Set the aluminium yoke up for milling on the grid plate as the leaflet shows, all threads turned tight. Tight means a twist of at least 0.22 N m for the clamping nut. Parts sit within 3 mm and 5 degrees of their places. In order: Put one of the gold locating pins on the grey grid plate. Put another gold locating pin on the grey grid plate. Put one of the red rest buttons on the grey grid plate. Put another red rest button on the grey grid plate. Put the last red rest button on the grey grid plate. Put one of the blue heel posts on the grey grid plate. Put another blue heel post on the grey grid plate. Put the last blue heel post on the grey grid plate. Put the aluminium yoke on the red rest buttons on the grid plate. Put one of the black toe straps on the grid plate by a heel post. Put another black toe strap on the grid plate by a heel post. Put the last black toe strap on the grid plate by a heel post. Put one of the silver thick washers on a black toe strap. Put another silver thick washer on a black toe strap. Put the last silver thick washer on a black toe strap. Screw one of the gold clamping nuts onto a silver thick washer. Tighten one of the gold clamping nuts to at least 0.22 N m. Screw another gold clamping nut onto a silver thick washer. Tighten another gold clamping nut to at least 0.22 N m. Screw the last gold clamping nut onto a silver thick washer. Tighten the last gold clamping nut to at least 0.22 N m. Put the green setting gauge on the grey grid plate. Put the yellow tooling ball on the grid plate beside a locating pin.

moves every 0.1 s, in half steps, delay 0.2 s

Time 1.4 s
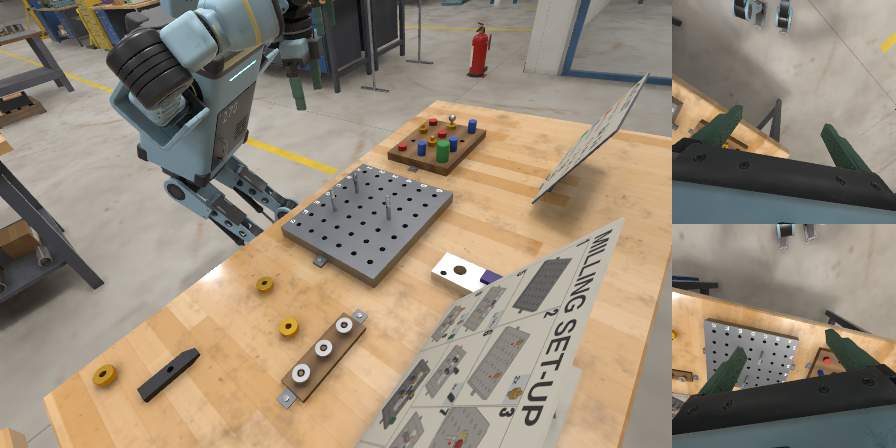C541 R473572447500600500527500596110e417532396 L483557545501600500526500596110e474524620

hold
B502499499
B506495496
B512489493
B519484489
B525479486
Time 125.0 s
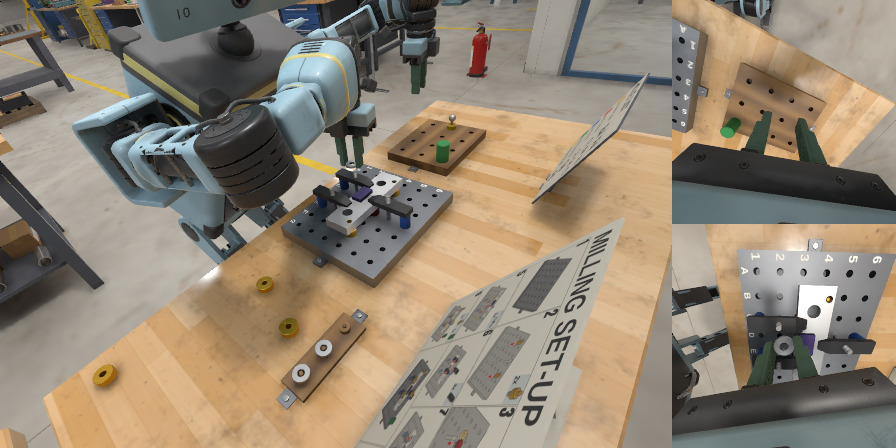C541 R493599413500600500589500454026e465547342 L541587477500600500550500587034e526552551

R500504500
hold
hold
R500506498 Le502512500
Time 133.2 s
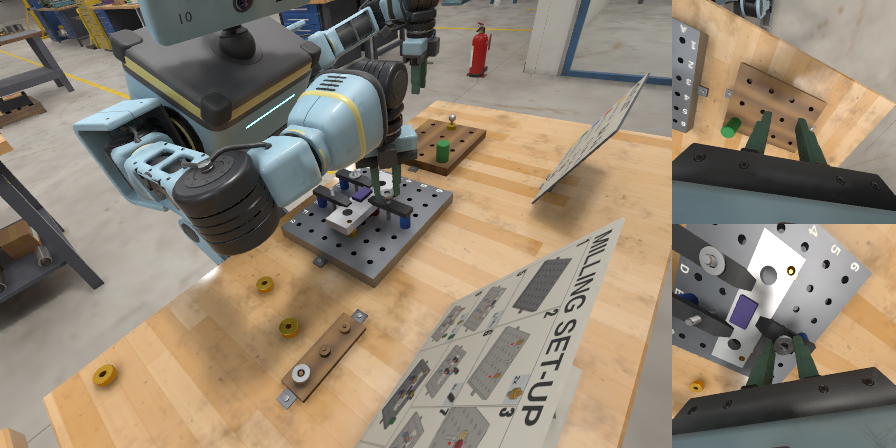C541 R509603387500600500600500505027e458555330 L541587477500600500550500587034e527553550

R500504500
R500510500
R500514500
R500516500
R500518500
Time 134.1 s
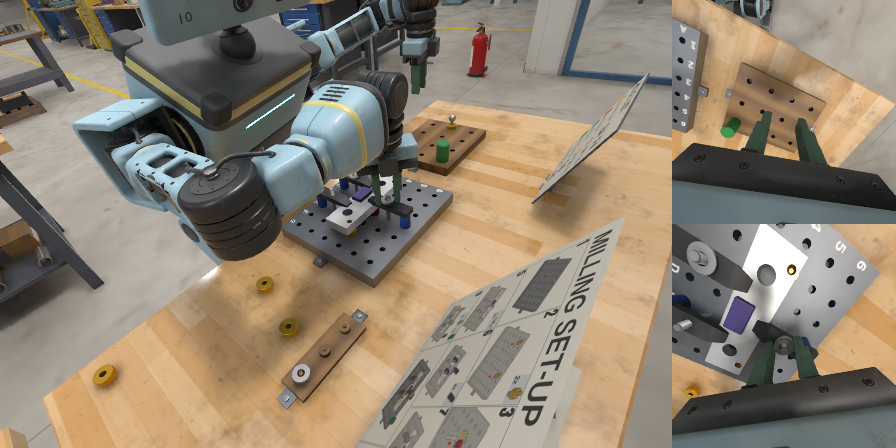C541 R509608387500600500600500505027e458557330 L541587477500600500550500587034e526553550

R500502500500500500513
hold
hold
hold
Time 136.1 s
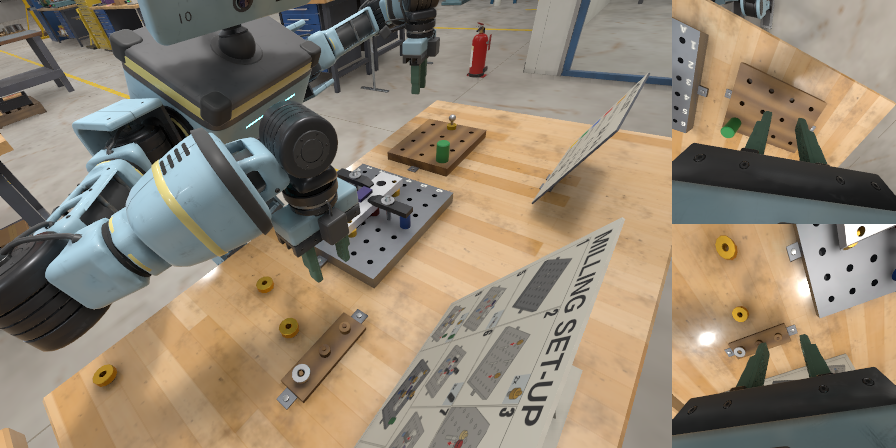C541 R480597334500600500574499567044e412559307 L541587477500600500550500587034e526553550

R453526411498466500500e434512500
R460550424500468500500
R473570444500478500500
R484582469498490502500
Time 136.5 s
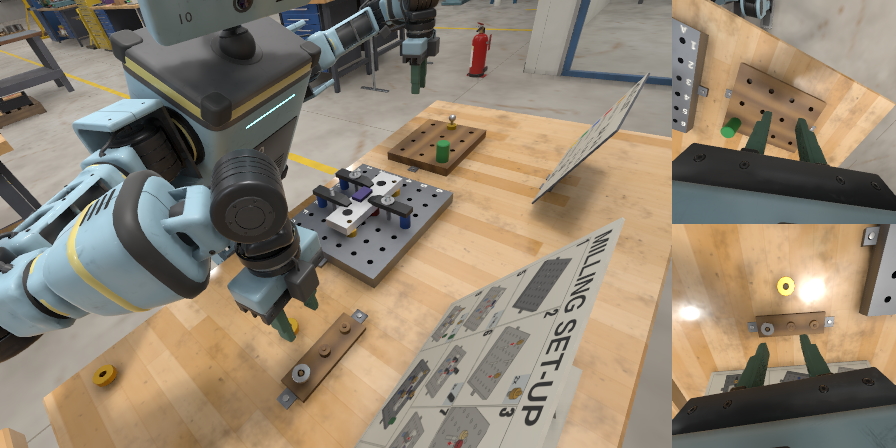C541 R469601314501600500552500585044e395561305 L541587477500600500550500587034e526553550

R495570488
R500546498500500500500
R500524500
hold
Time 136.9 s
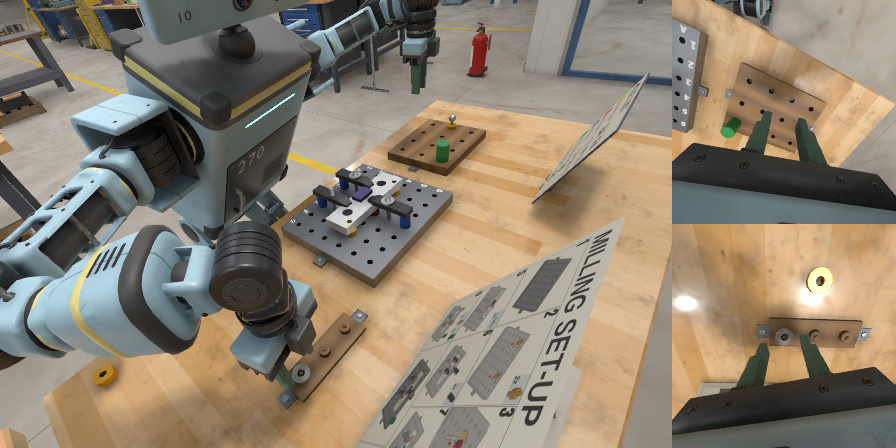C541 R465617308500600500546500589044e389566306 L541587477500600500550500587034e526553550

hold
hold
hold
R502508502
R502516502
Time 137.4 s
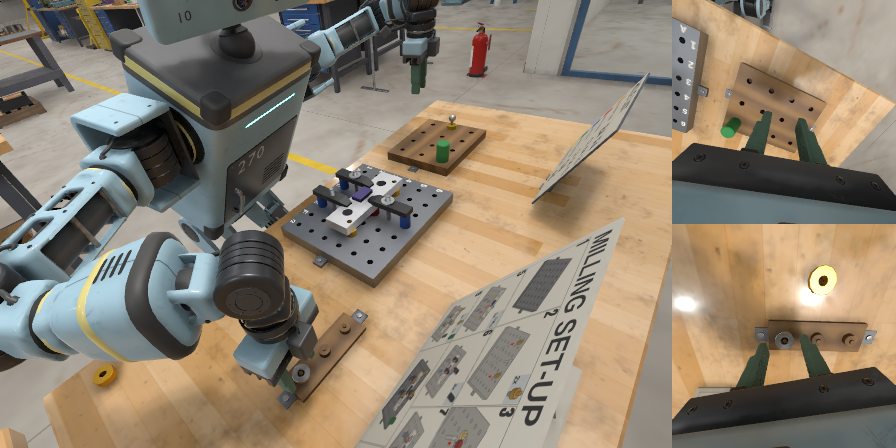C541 R465619308500600500546500589044e389567306 L541587477500600500550500587034e526553550

R500518500
R500516500
R500510500
hold
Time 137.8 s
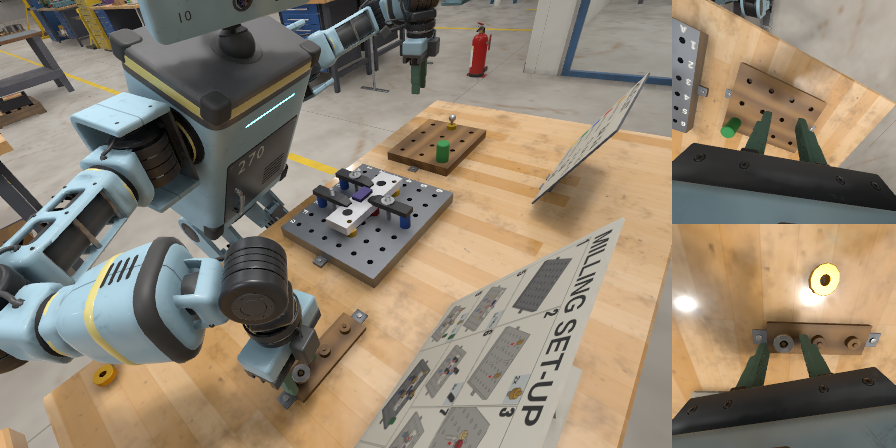C541 R466622308500600500546500589044e389568306 L541587477500600500550500587034e526553550

hold
R500500500500500500472
hold
hold
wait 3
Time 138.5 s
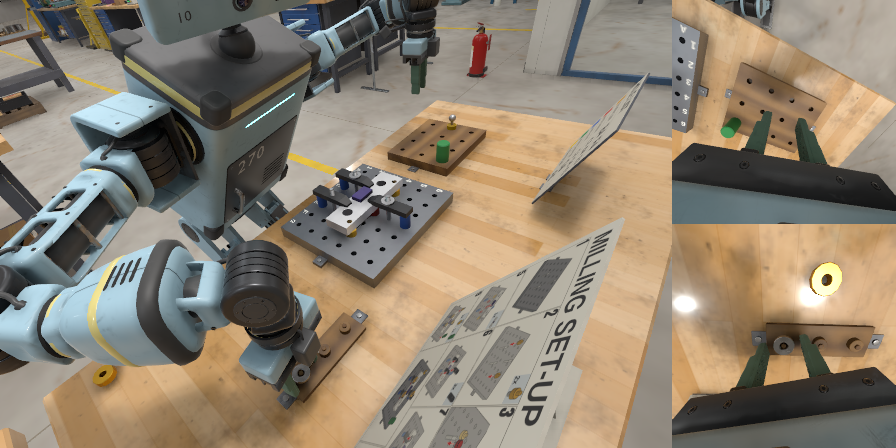C541 R466623308500600500546500589042e389568306 L541587477500600500550500587034e526553550

hold
hold
R500492500
R500480500
R500456502
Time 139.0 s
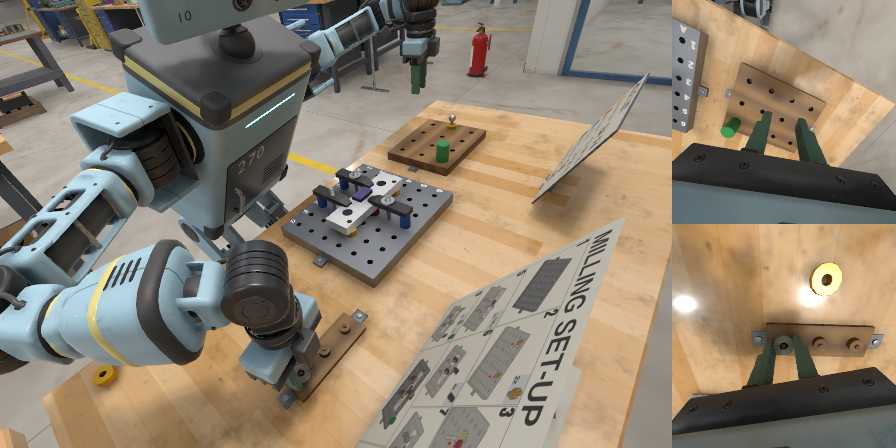C541 R466623308500600500546500589026e389568306 L541587477500600500550500587034e526553550

R498430504
R501414514e506472498
R504410530
R507422554
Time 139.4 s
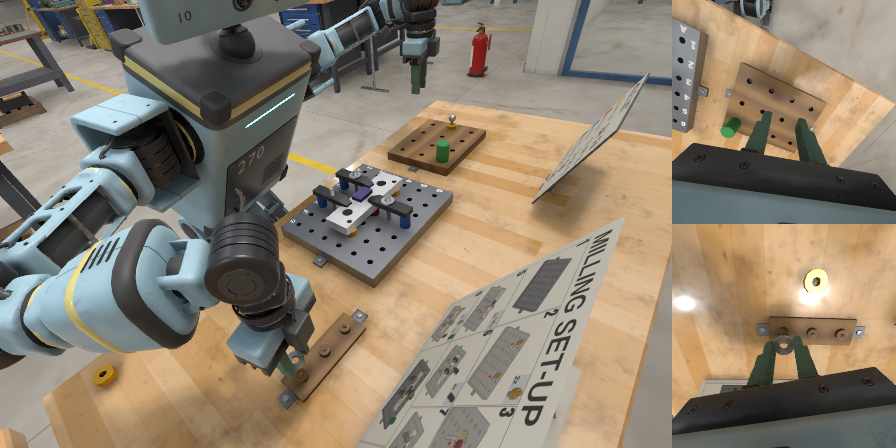C541 R465611309500600500546500589026e389566306 L541587477500600500550500587034e526553550

R512446577
R513472591
R515490599
R514498603e550486501
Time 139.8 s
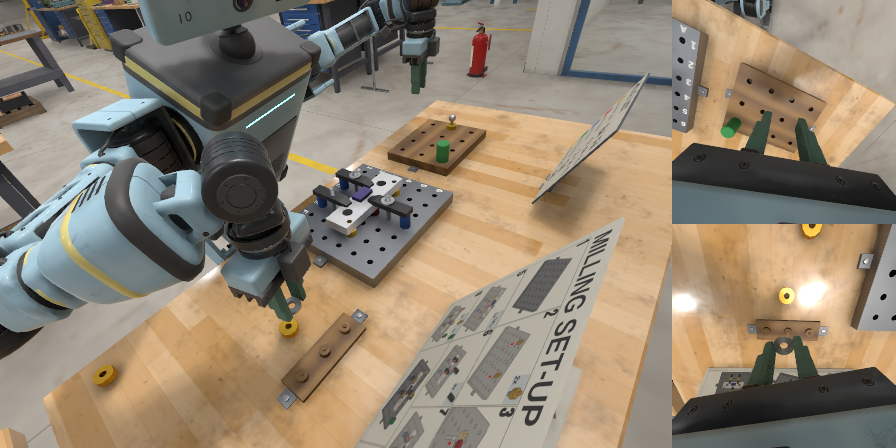C541 R468596322500600500546500589026e394560306 L541587477500600500550500587034e526553550

R516500601e556482503
R516502601
R514502601
R514500601
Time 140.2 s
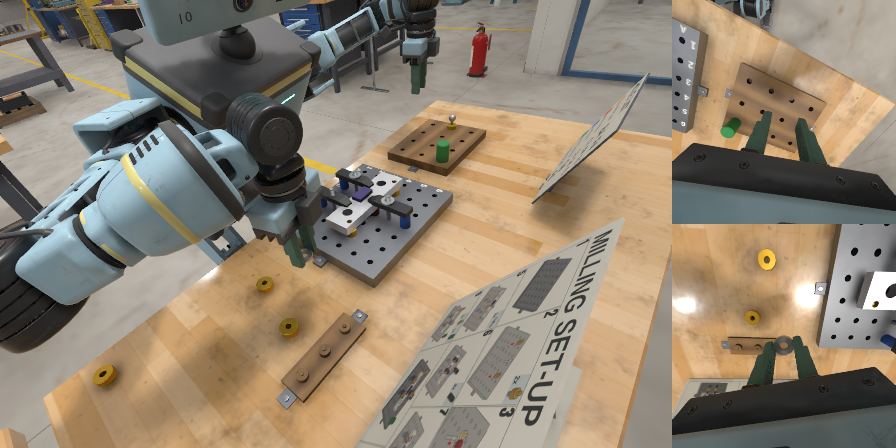C541 R471595345500600499546500589026e406557306 L541587477500600500550500587034e527553550

R516500603
R516500603e592482531
R516500601e590476541
R514504601e589476549
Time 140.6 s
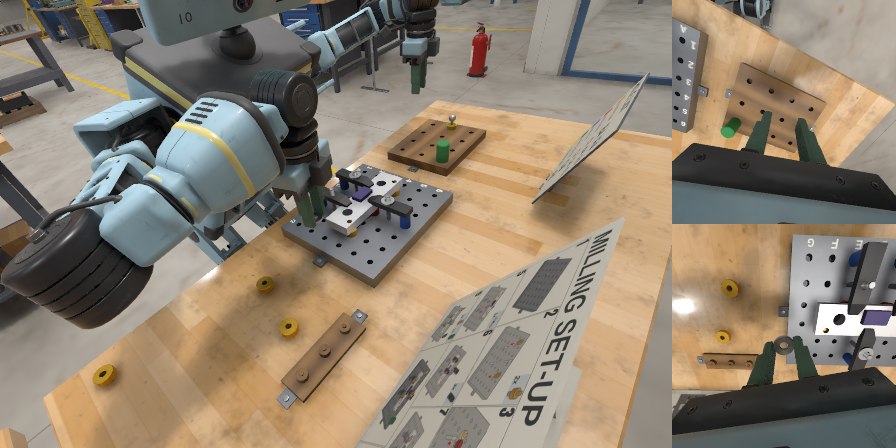C541 R475595368500600500546500589026e424555310 L541587477500600500550500587034e527553550

R514506601
R513514591
R512524577
R509530553500500502500
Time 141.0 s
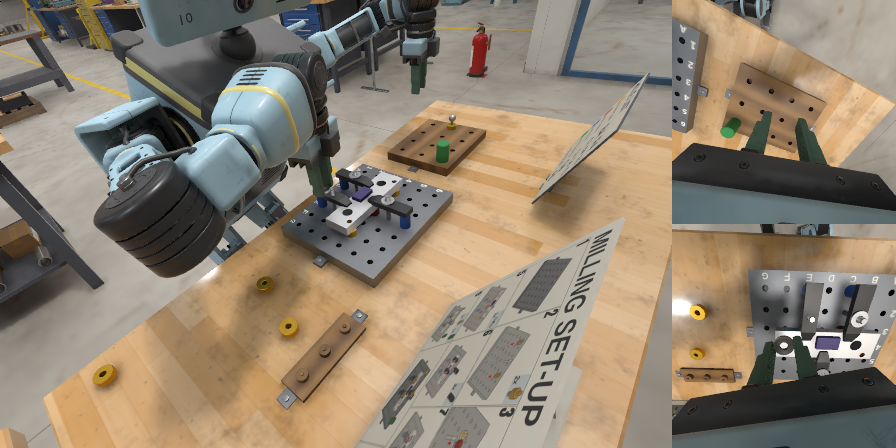C541 R479596390501600500546500589026e444550320 L541587477500600500550500587034e527553550

R505528526
R502520508
hold
R500502500
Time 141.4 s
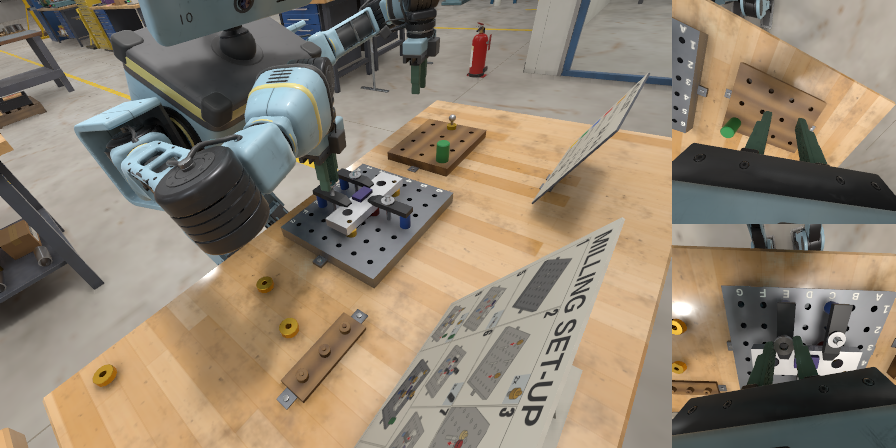C541 R480602400500600499546501589026e455552328 L541587477500600500550500587034e527553550

R500500500
hold
R500504500
R502508498
R502512498
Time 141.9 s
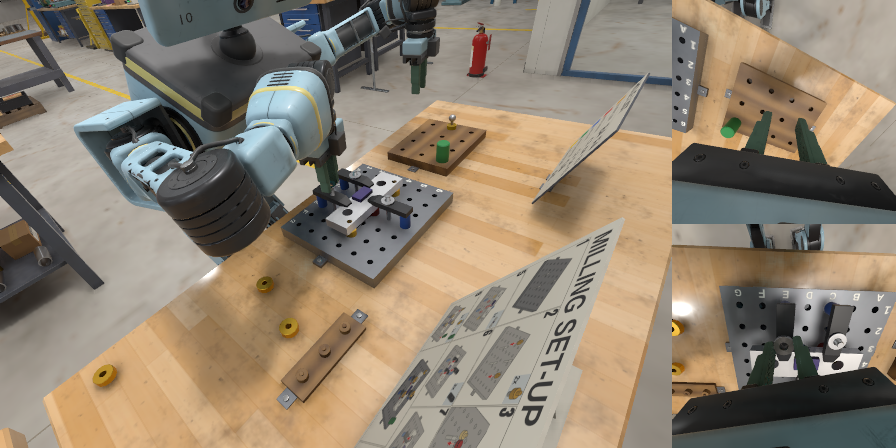C541 R480603400500600500546500589026e455553328 L541587477500600500550500587034e527553550

R502514500
R500516500
R500518500
R500516500
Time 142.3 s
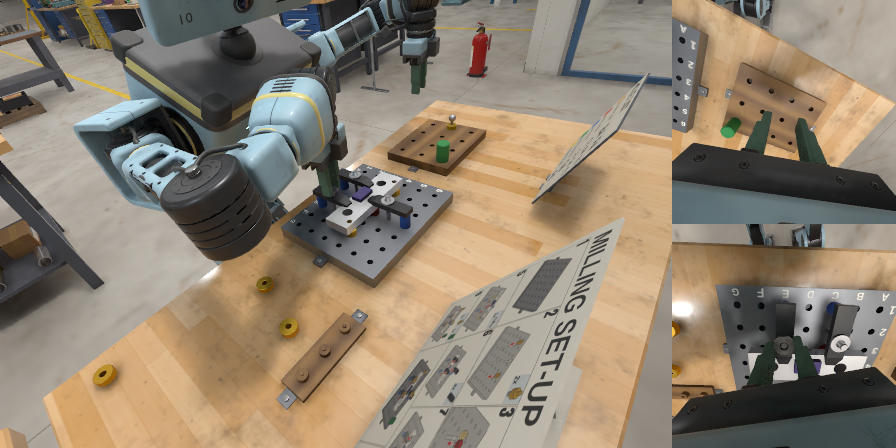C541 R481606400500600500546501589026e455555328 L541587477500600500550500587034e527553550

hold
hold
R500502500500500500514
hold
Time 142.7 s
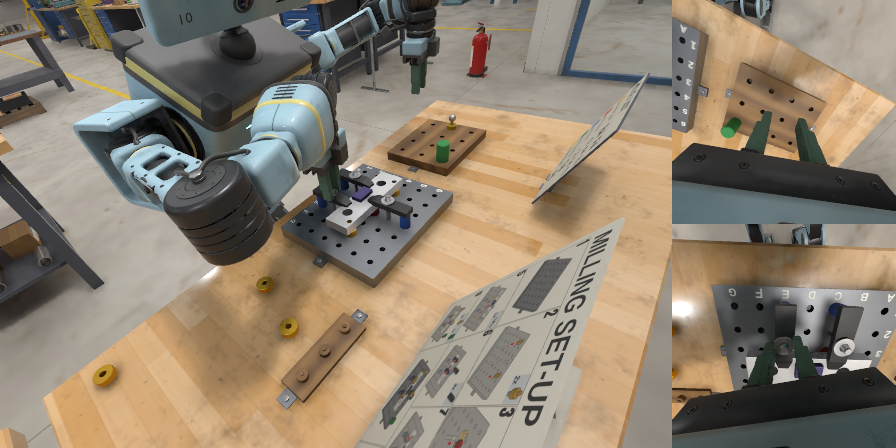C541 R481608400500600500546500589026e455556328 L541587477500600500550500587034e527553550

hold
hold
hold
R500490500
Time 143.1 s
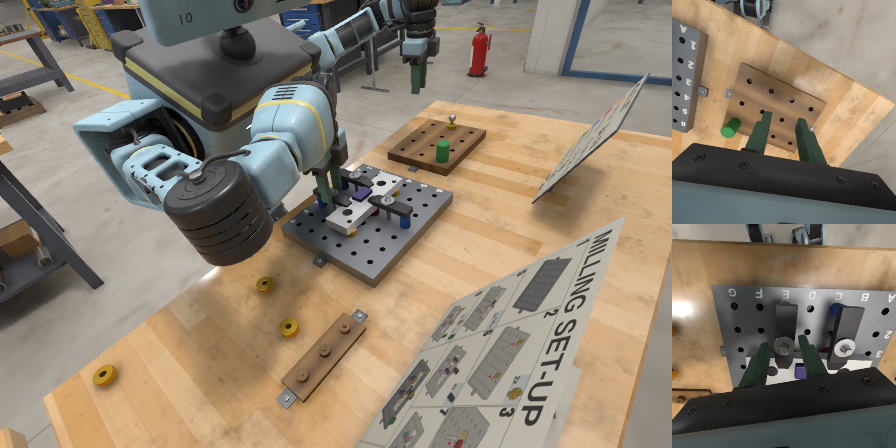C541 R481608400500600500546500589040e455556328 L541587477500600500550500587034e527553550

R500476500
R500460500e498470504
R500452500e494464502
R500462502
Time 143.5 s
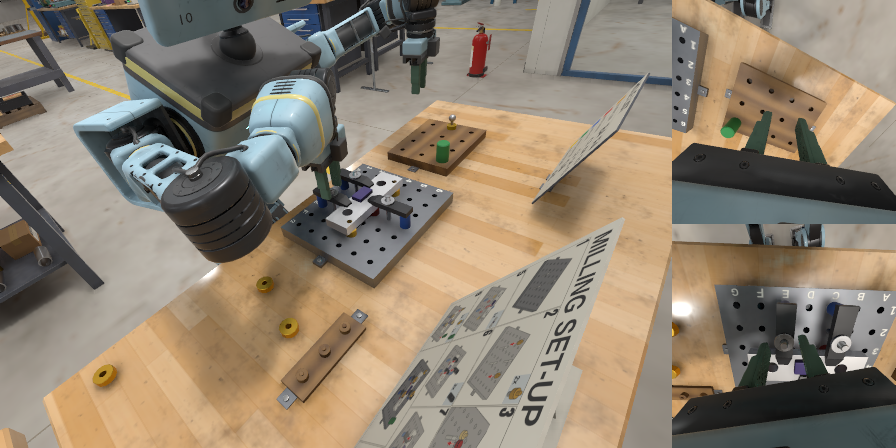C541 R481605400500600500546500589040e455555328 L541587477500600500550500587034e527553550

R500476500
R500488500
hold
hold
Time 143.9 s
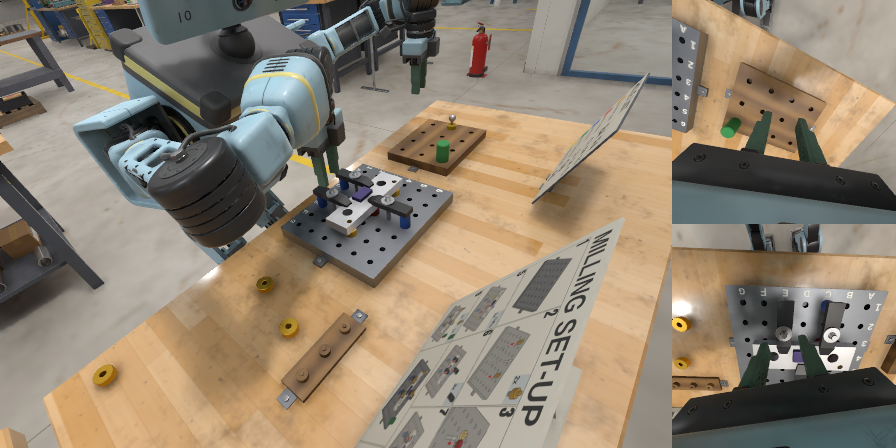C541 R481597400500600500546500589040e455549329 L541587477500600500550500587034e526553550

hold
B499500495
B495501481
B491503463
B488504450
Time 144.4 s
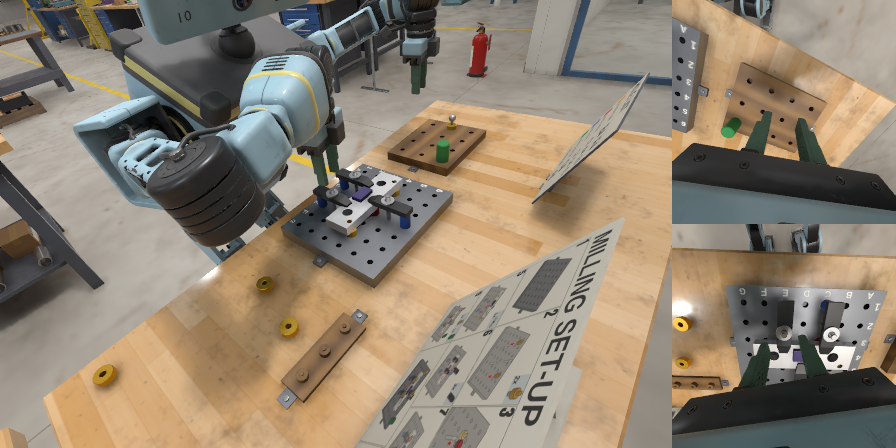C541 R480597400500600500546500589040e454549329 L541587476500600500551500586034e527553550

B488504447
B489504452
B492503465
B496501484
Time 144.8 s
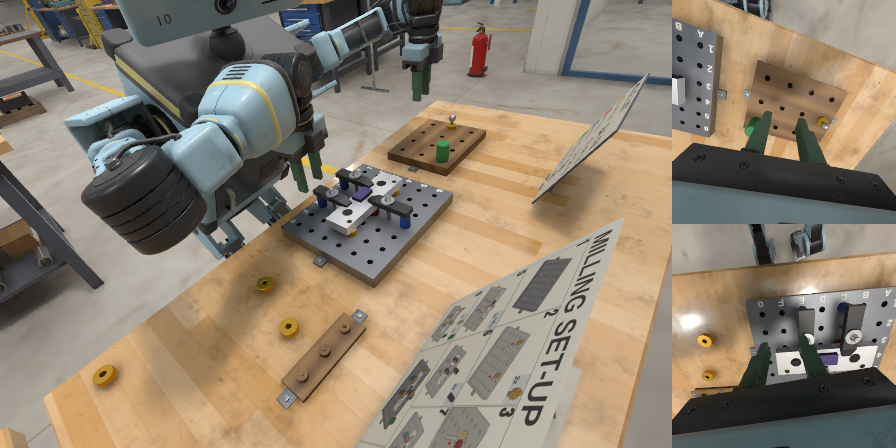C541 R469597395500600500558500581040e434549328 L540587463500600500562500579034e536553537

hold
hold
hold
hold
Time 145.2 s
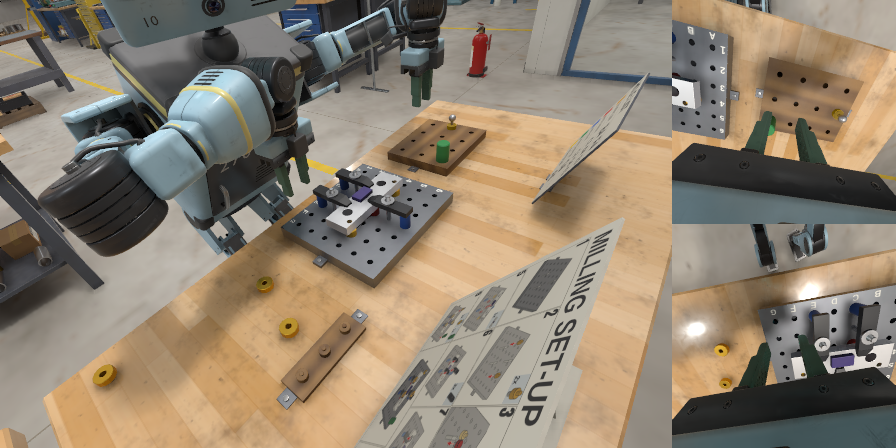C541 R464597394500600500563500578040e424549329 L538587456500600500567500574034e540553531

hold
R495502490500500500512
R487504475500498500500
R476508455500496500500
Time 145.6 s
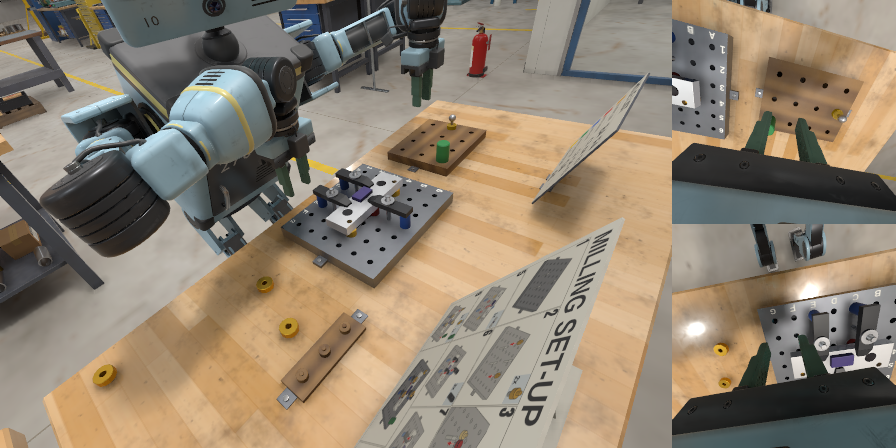C541 R464597394500600500563500578041e424549329 L539587456500600500567500575034e540553531

R467512438500496500500
R460516426500494500500
R458516418500492500500e404524465
R458518418500492500500e397520470
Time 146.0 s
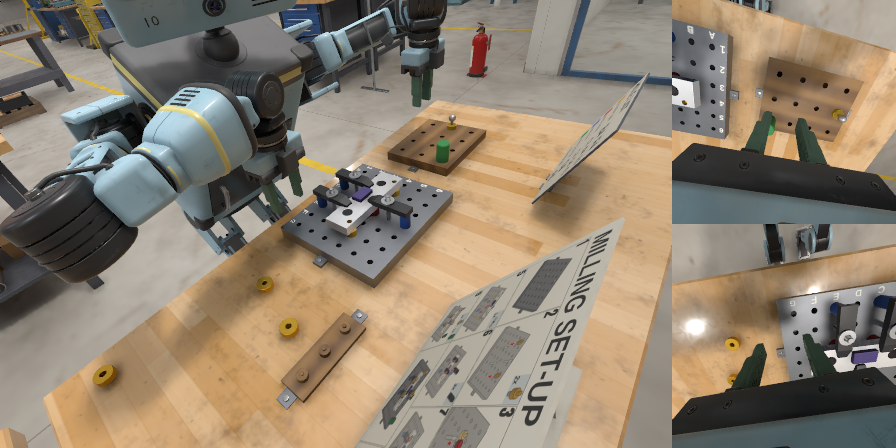C541 R458599382500600500561500579052e414552323 L539587456500600500567500575034e540553531

R458524420500492500500e397520478
R462536426500492500500
R468550434500494500500
R477558453500496500500
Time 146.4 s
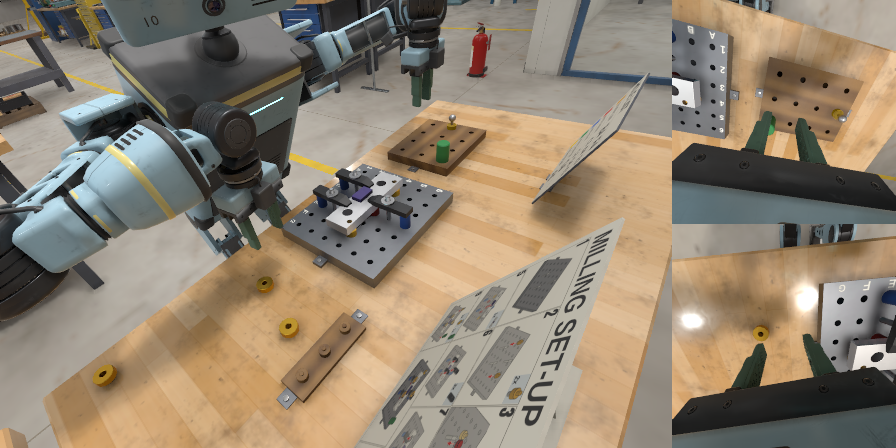C541 R449604364500600500556500583052e392557317 L539587456500600500567500575034e540553531

R485556473
R495542488
R498526496
R500512500
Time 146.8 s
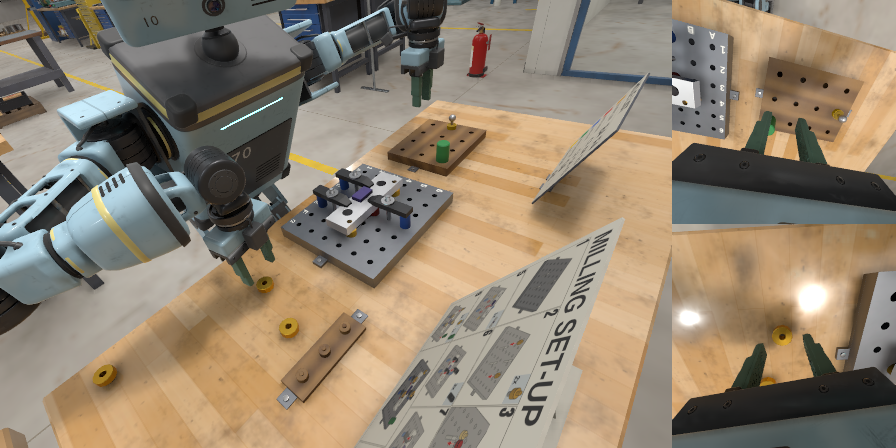C541 R444616355500600501553499585052e378565316 L539587456500600500567500575034e540553531

hold
hold
R502508500
R502516498
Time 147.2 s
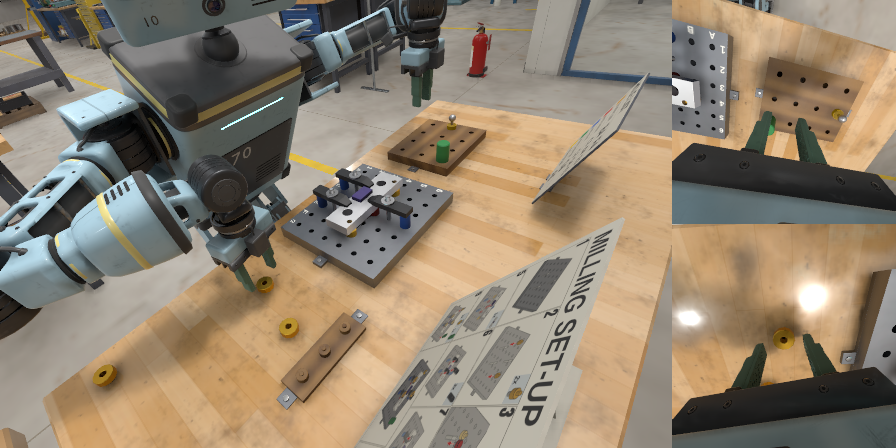C541 R444619355500600500553500585052e378567316 L539587456500600500567500575034e540553531

R500524498500502500500
R500528498
R500524500
R502516500
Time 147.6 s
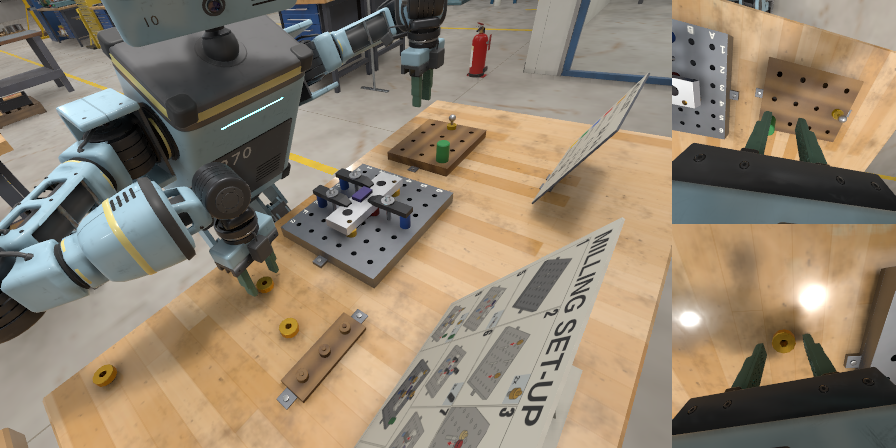C541 R444623355500600500554500584052e378568316 L539587456500600500567500575034e540553531

R500508500
R500502500
hold
R500500500500500500469
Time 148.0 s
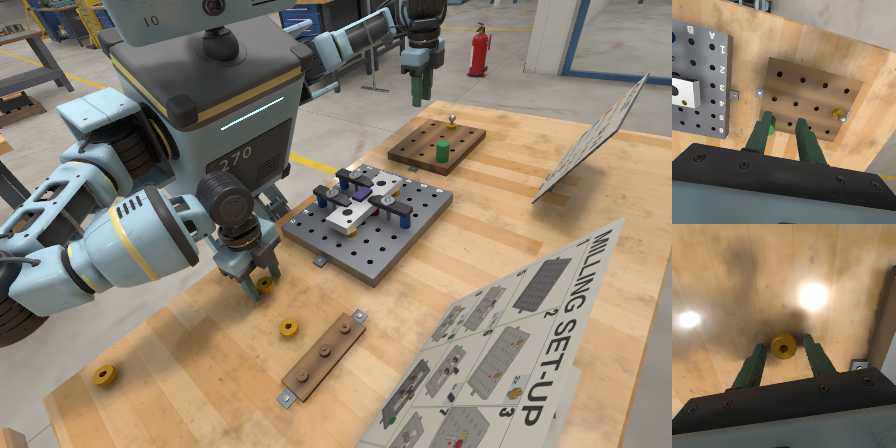C541 R444626355500600500554500584052e378570316 L539587456500600500567500575034e540553531

hold
hold
hold
hold
hold
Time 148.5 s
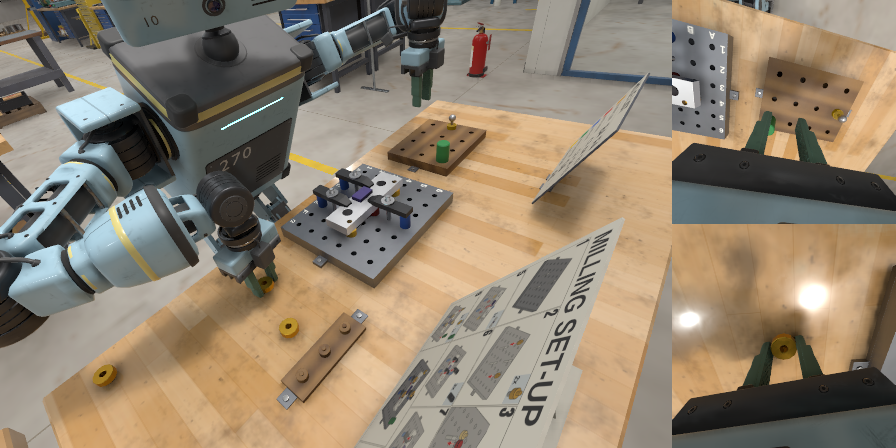C541 R444626355500600500554500584032e378570316 L539587456500600500567500575034e540553531

R500498500
R500486500
R500466500
R500438500e500464498
R502416502
R514404509500496500500
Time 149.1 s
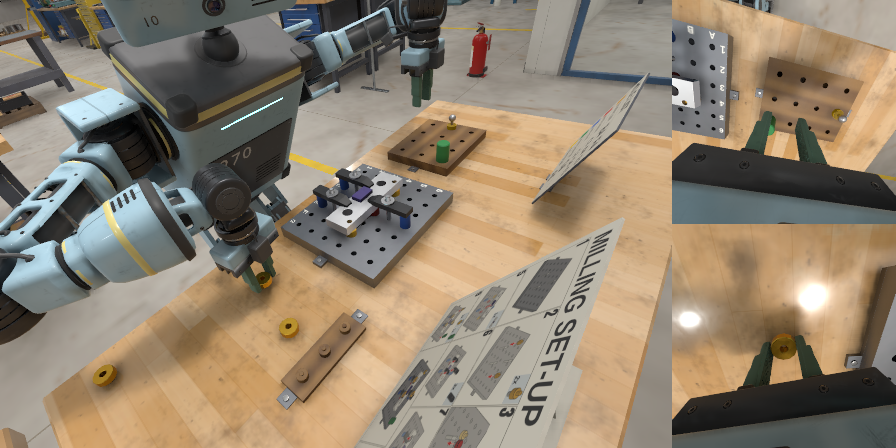C541 R444621355500600500554500584032e378569316 L539587456500600500567500575034e540553531

R529406516500490500500
R555424527498482500500
R576450538498474502500e600466512 Le500502500
R590474545500468502500e611476520
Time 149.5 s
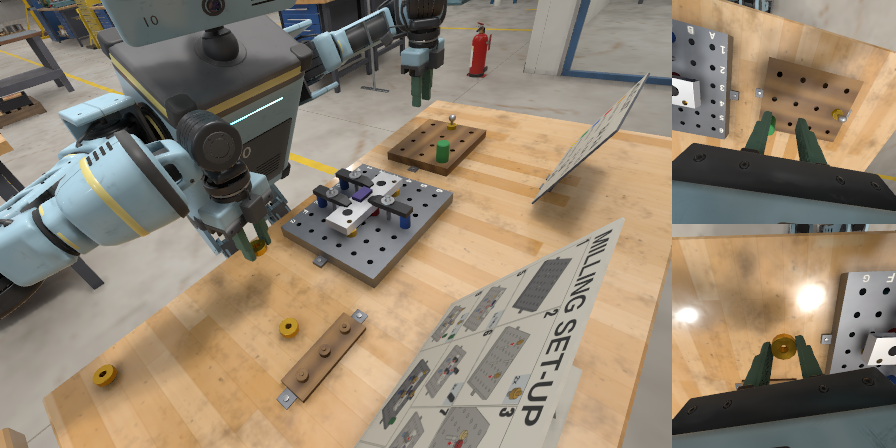C541 R449600357501600500550499587032e383559316 L538587456500600500567500575034e540553531

R594490547500466500500e607490526
R594498547500466498500e598492531
R595500549500464498500
R597500549500464498500
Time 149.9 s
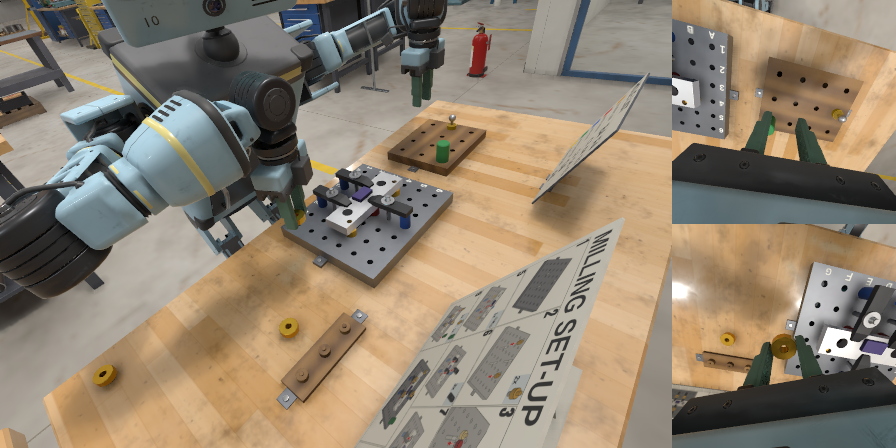C541 R469595367499600500527500596032e406554320 L539587456500600500567500575034e540553531

R598502547500464498500
R598502547500466498500
R594504547500470498500
R586510543500476498500
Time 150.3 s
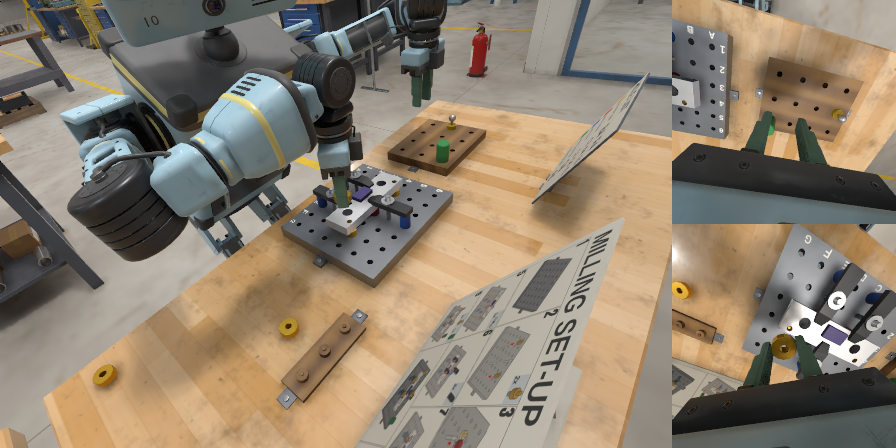C541 R490595378499600500500500600032e428553331 L539587456500600500567500575034e540553531

R570518534500484498500
R547522521500492498500
R524520507
R508512502
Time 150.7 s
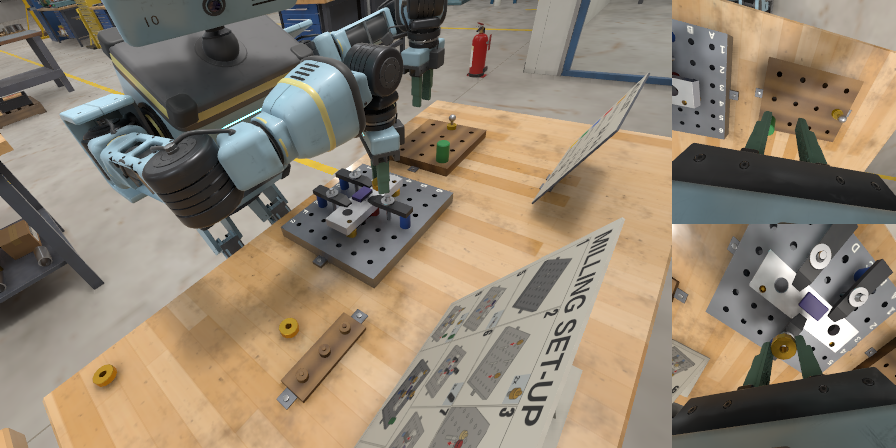C541 R507598387499600500484500599032e443554344 L539587456500600500567500575034e540553531

hold
hold
R500506498
R500512498
R500514498
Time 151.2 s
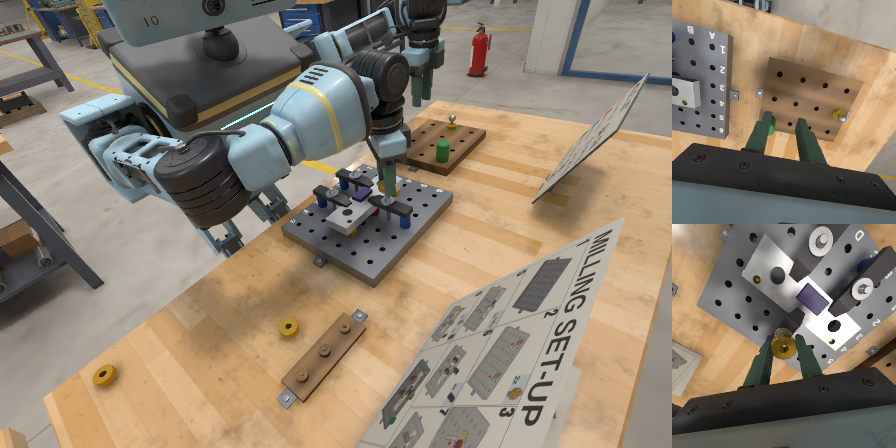C541 R509600388500600500484500599032e445556346 L539587456500600500567500575034e540553531

R500514498
R500512498
R500510500
R500508500
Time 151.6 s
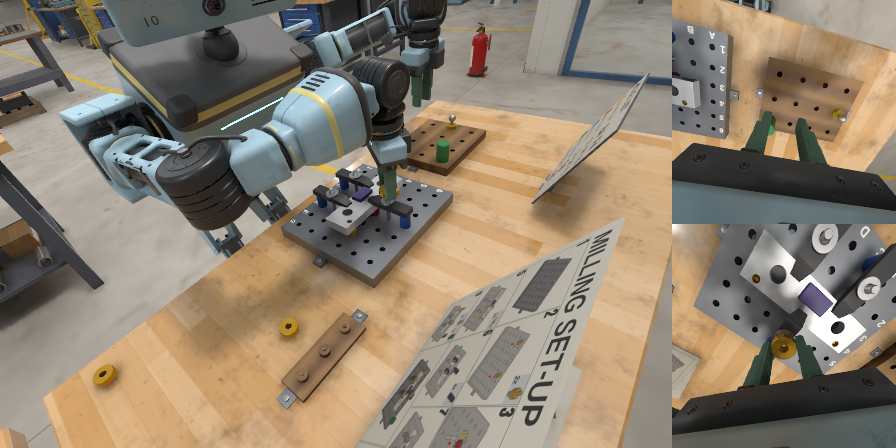C541 R509603387500600500484500599032e445557346 L539587456500600500567500575034e540553531

R500508500500506500500
R500504498500546500500
R500504498500590500500e500494500
R500504498500610500500
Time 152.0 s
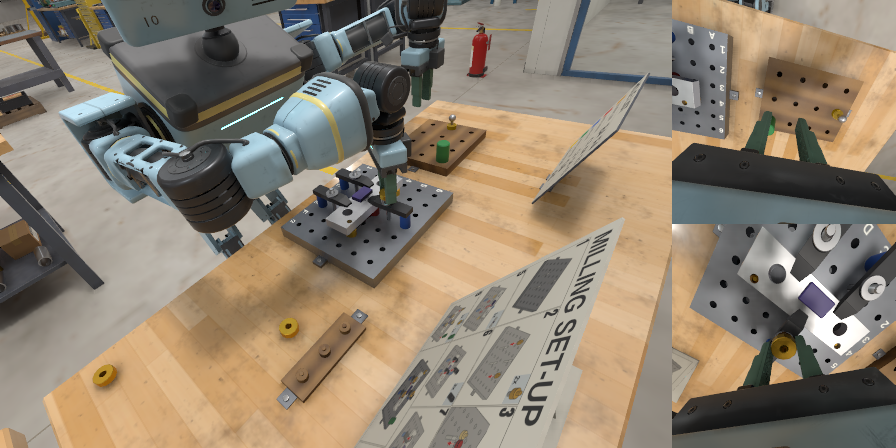C541 R509605387500600500485500599032e445558345 L539587456500600500567500575034e540553531

R500504498500612500500
R500504498502612500500
R500504498502612500500
R500504498502614500500
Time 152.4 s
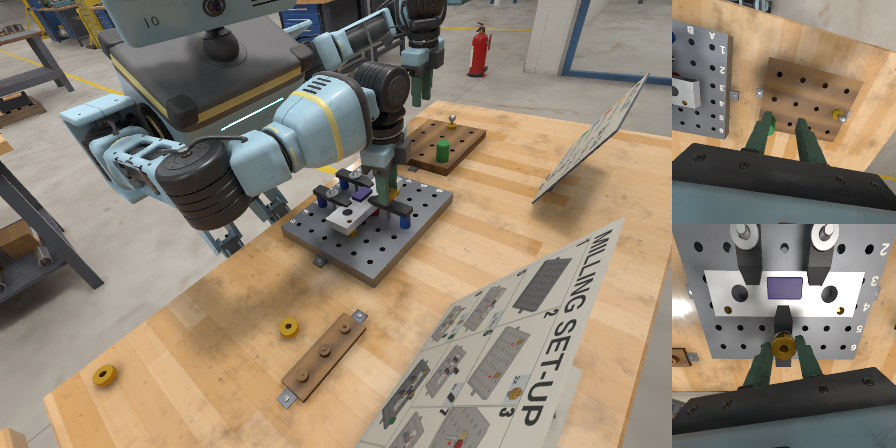C541 R509605387500600500557500582032e445557345 L538587456500600500567500575034e540553531

R500504498502614500500
R500504498502614500500e494492496
R500504498502614500500
R500504498500612500500
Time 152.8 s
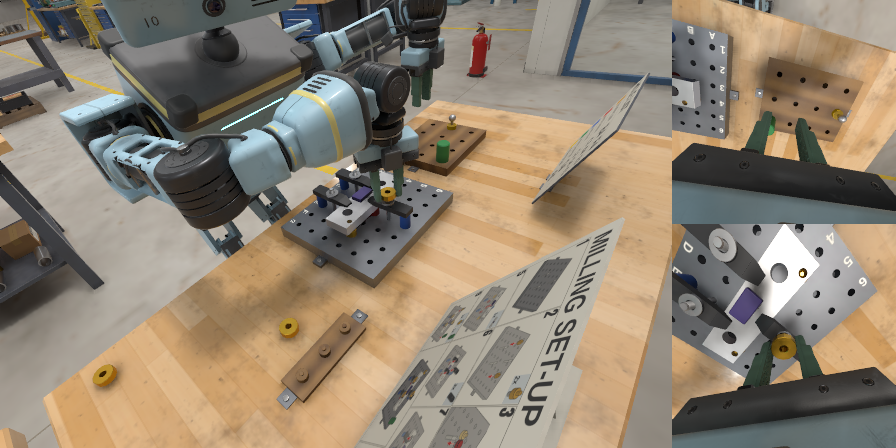C541 R509605387500600500599500512032e445556345 L539587456500600500567500575034e540553531

R500504498500614500500
R500504498500614500500
R500504498500614500500
R500504498502614500500
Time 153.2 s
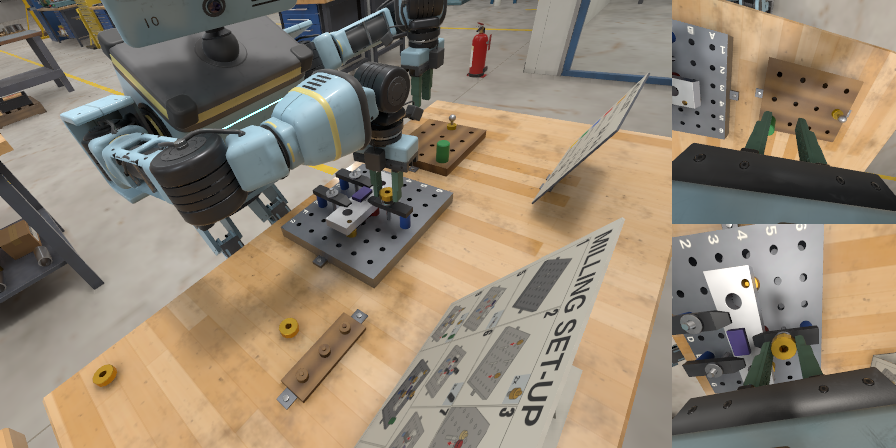C541 R509605387500600500574500433032e445554345 L538587456500600500567500575034e540553531

R500504498502614500500
R500504498502614500500
R500506498502614500500
R500506498502614500500e498488500
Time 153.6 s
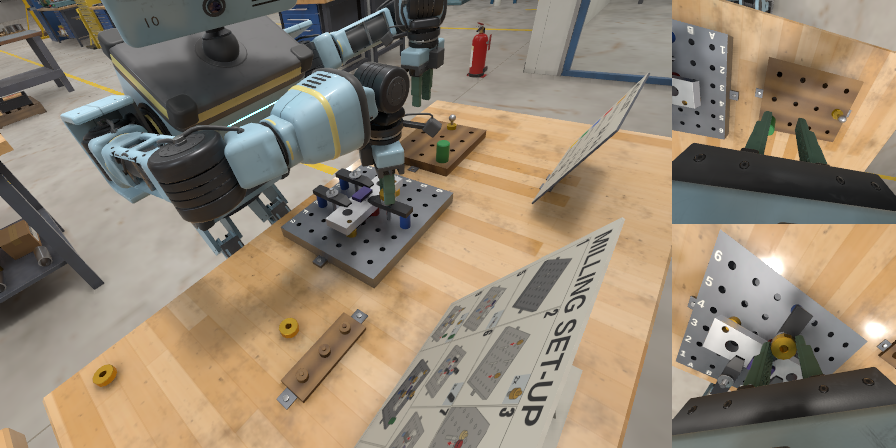C541 R509605387500600500497500400032e445553345 L539587457500600500567500575034e540553531

R500506498502614500500
R500506498502614500500
R500506498502612500500
R500506498502612500500
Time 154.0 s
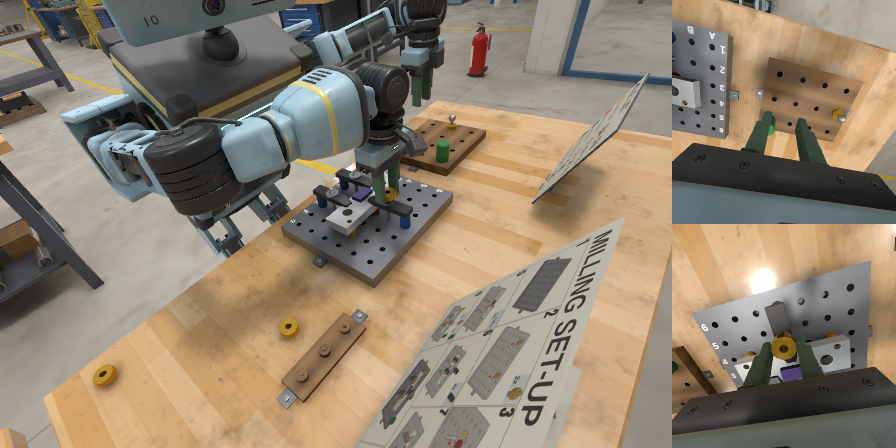C541 R509605387500600500423500436032e444551346 L539587457500600500567500575034e540553531

R500506498500608500500
R500506498500586500500
R500506498500558500500
R500504498500530500500
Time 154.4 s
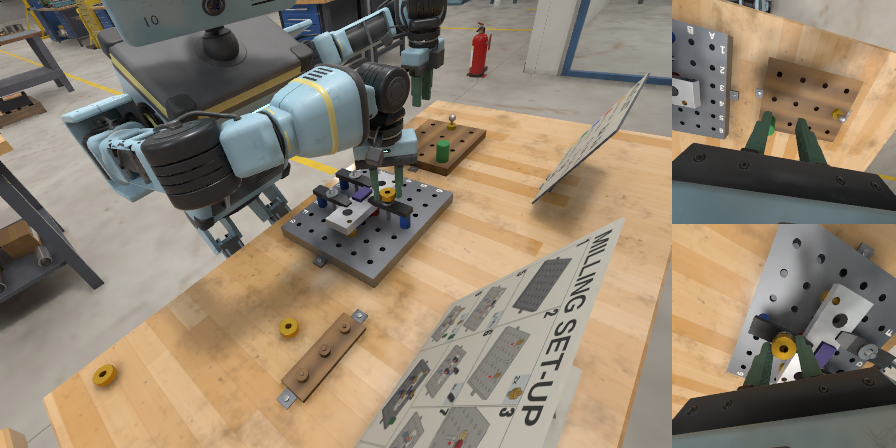C541 R509605387500600500401500515032e444549346 L539587456500600500567500575034e540553531

hold
hold
R500506498500500500510
hold
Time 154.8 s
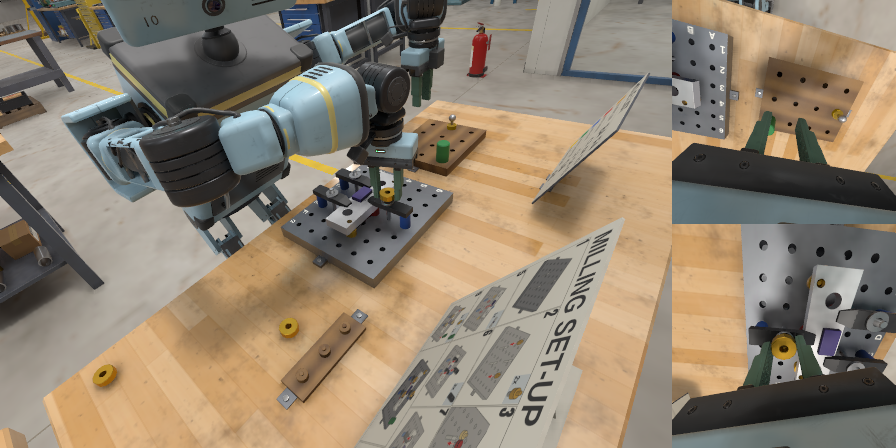C541 R509605387500600500409500540032e444548346 L539587456500600500567500575034e540553531

hold
hold
R498500500500492500500
R500498500500454500500
